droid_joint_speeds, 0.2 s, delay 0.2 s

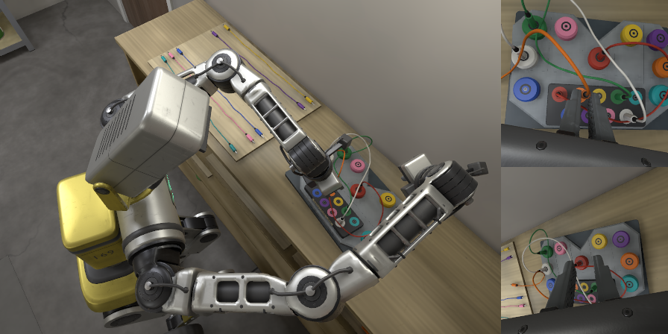R joints 112 29 -92 47 115 -86 12, 621 -200 212, 28 40 -87, 21 -91 -35, 24. L joints 112 -3 -99 77 -94 80 -98, 504 -90 103, 47 0 -88, 2 -100 1, 11. Torso joints 243. Base. Camera 157 -435 928, 17 48 -86, 94 -35 -1

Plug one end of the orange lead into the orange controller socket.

[0.00, 0.00, 0.00, 0.00, 0.00, 0.00, 0.00, 0.79, -0.01, 0.00, 0.00, -0.01, 0.00, -0.01, -0.01, 1.00, 0.000, 0.000, 0.000, 0.00]
